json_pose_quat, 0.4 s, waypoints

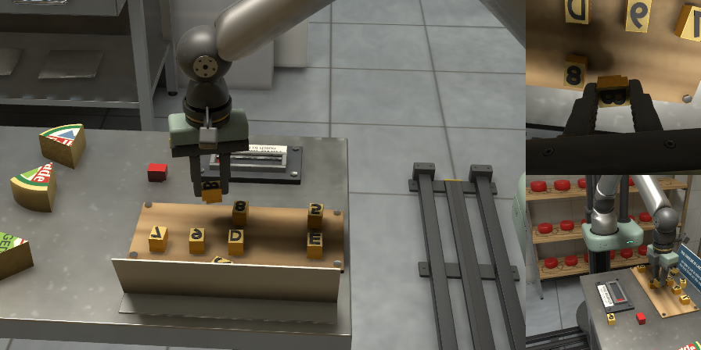R 624 53 934, 1 0 -100, 97 23 1, 29. Camera 470 1041 1683, 6 -80 -59, -100 -7 -1
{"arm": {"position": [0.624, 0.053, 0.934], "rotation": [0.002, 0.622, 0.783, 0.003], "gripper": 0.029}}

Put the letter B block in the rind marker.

{"arm": {"position": [0.607, 0.024, 0.936], "rotation": [0.001, 0.751, 0.660, 0.002], "gripper": 0.020}}
